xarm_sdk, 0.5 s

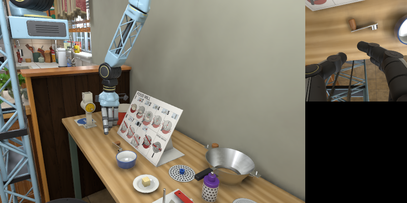R 320 -134 159, -7 7 -100, -16 -99 -5, 52, tips 0 -33 176, 30 11 178, 0 43 178, -30 126 155. Camera -10 -1066 592, 52 80 -30, 84 -54 3
arm.set_servo_cartesian([320.3, -134.0, 158.8, -176.9, 4.4, -9.1])
arm.set_gripper_position(292)
arm.move_thumb(0.0, -33.1, 175.7)
arm.move_index(30.3, 10.6, 178.1)
arm.move_middle(0.0, 42.5, 177.7)
arm.move_ring(-30.3, 126.2, 155.3)

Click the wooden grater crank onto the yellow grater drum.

arm.set_servo_cartesian([329.6, -182.6, 117.4, -180.2, 1.0, 10.1])
arm.set_gripper_position(294)
arm.move_thumb(0.0, -33.4, 175.2)
arm.move_index(30.3, 11.0, 178.0)
arm.move_middle(0.0, 43.1, 177.8)
arm.move_ring(-30.3, 126.2, 155.2)
